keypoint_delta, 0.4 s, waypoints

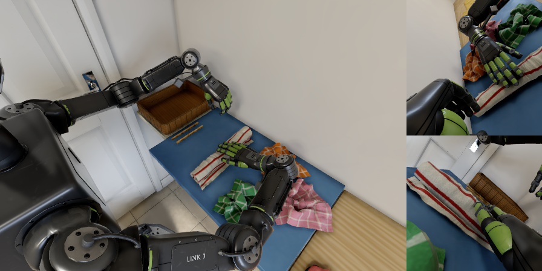R 102 680 473, -27 93 26, -69 -38 62, 30, tips 55 104 74, 27 144 95, 4 153 102, -18 145 97, -40 122 86. L 35 517 644, 10 98 14, -78 -1 62, 30, tips 15 -25 124, 21 -69 125, 4 -70 125, -12 -70 122, -28 -71 109. Base. Camera 669, -3 72 69, 100 4 0

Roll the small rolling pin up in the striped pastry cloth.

R498489500499498500505503495t500500500i499497503m500501499r501499500l500498502 L500500500t500500500i500499500m500500500r500500500l500500500 B500500500
